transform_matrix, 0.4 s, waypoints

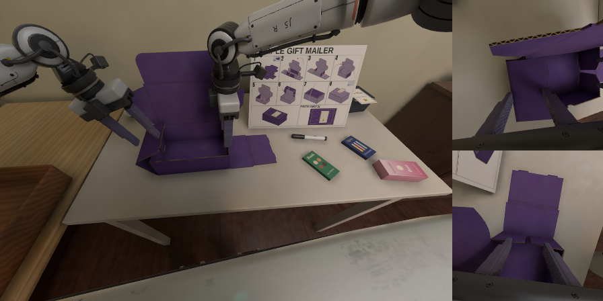R 491 -81 873, 1 0 -100, -100 7 -1, 69. L 507 172 892, -2 -32 -95, -7 -95 32, 66. Base. Camera 142 -14 1235, 61 -12 -78, -19 -98 0
right matrix: -0.073 -0.997 0.011 0.491 -0.997 0.073 0.000 -0.081 0.000 -0.011 -1.000 0.873; gripper: 0.069
left matrix: 0.998 -0.066 -0.023 0.507 -0.070 -0.946 -0.315 0.172 0.000 0.316 -0.949 0.892; gripper: 0.066
base: 0.000 0.000 0.000

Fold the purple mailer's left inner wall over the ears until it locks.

right matrix: -0.071 -0.997 0.002 0.487 -0.997 0.071 -0.006 -0.083 0.006 -0.002 -1.000 0.855; gripper: 0.071
left matrix: 0.997 -0.061 -0.036 0.510 -0.071 -0.830 -0.553 0.214 0.003 0.554 -0.833 0.869
